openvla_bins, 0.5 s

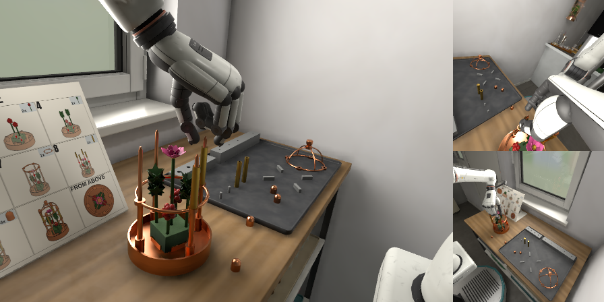R -36 -28 590, -8 81 59, 100 8 1, 11, tips 21 43 176, 22 90 178, 9 62 105, -14 57 94, -30 55 84. Base. Camera 412, 11 -93 -36

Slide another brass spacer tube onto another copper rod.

160 144 200 148 150 137 50 127 122 127 128 133 128 128 128 128 128 128 128 128 128 128 128 128 128
